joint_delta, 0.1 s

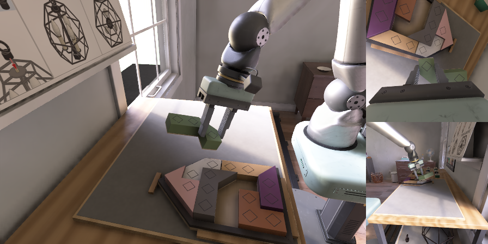R joints -8 10 33 112 -8 41 -73, 430 303 104, 25 20 -95, 84 44 32, 38. Torso joints 345. Base. Camera 394 724 392, 21 -83 -53, -97 -23 -2

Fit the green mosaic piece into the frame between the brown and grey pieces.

R497514539481498544363492 B500500500
